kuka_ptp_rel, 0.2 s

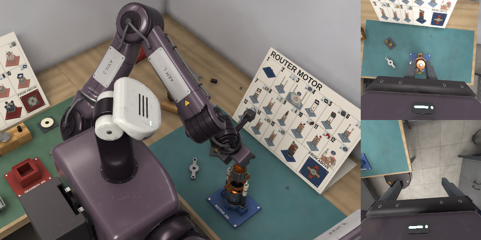R joints 4 141 -7 97 -81 51 96, 368 -492 338, 0 0 -100, 0 -100 0, 110. L joints 140 6 -106 118 -68 15 24, 409 -27 242, 44 2 -90, 5 -100 0, 23. Torso joints 735. Base. Camera -169 -537 1269, 38 53 -75, 81 -59 0

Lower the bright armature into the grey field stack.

L: PTP_REL {A1 -0.50, A2 -0.33, A3 -0.28, A4 0.17, A5 0.21, A6 -0.70, A7 0.41}
L: GRIP(0.4)
